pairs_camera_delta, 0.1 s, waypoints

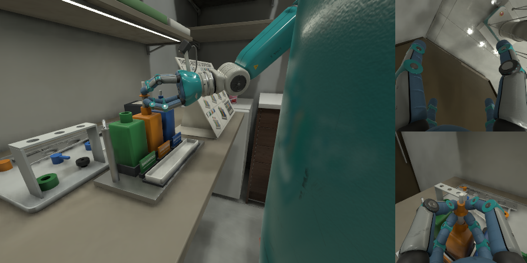R -117 -85 372, -96 23 -16, -7 38 92, 17, tips 0 -15 122, 16 0 122, 0 15 123, -16 0 122. L -444 49 -294, 0 94 35, 51 -30 81, 126, tips 0 73 123, 73 0 123, 0 -73 123, -73 0 123. Base. Head -60 20. Camera 221, 0 -94 -35

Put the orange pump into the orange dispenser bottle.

R: position x=+0 y=+4 z=+1 grip=-15 thumb thumb_x=+0 thumb_y=+8 thumb_z=-4 index index_x=-10 index_y=-2 index_z=-5 middle middle_x=-2 middle_y=-13 middle_z=-7 ring ring_x=+14 ring_y=-2 ring_z=-8 | L: position x=+0 y=+0 z=+0 rotation rx=+0.0 ry=-0.1 rz=+0.1 | base forward=+0 left=+0 turn_left=+0.0 | head pan=+0.3 tilt=+0.1
